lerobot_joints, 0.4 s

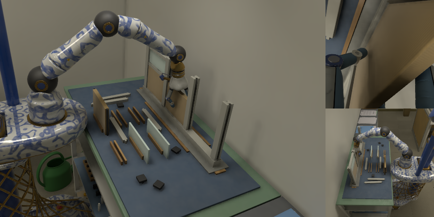R joints 14 42 5 78 -2 50 -10, 643 -109 124, 18 0 -98, 98 0 18, 53, tips 0 -35 147, 29 17 146, -29 17 146. Torso joints 583. Base. Camera -43 -1129 818, 43 74 -51, 89 -46 9
{"j1.pos": 14.4, "j2.pos": 41.7, "j3.pos": 4.9, "j4.pos": 78.3, "j5.pos": -2.0, "j6.pos": 50.2, "j7.pos": -9.9, "grip.pos": 37, "thumb_x.pos": 0.0, "thumb_y.pos": -34.9, "thumb_z.pos": 146.6, "index_x.pos": 29.4, "index_y.pos": 17.1, "index_z.pos": 146.4, "middle_x.pos": -29.5, "middle_y.pos": 17.2, "middle_z.pos": 146.3, "t1.pos": 583.4, "forward.pos": 0.0, "left.pos": 0.0, "turn_left.pos": 0.0}

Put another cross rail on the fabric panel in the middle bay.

{"j1.pos": 14.5, "j2.pos": 38.8, "j3.pos": 5.1, "j4.pos": 75.7, "j5.pos": -1.8, "j6.pos": 55.6, "j7.pos": -10.0, "grip.pos": 37, "thumb_x.pos": 0.0, "thumb_y.pos": -34.5, "thumb_z.pos": 146.6, "index_x.pos": 30.3, "index_y.pos": 17.4, "index_z.pos": 146.1, "middle_x.pos": -29.1, "middle_y.pos": 16.9, "middle_z.pos": 147.0, "t1.pos": 583.4, "forward.pos": 0.0, "left.pos": 0.0, "turn_left.pos": 0.0}
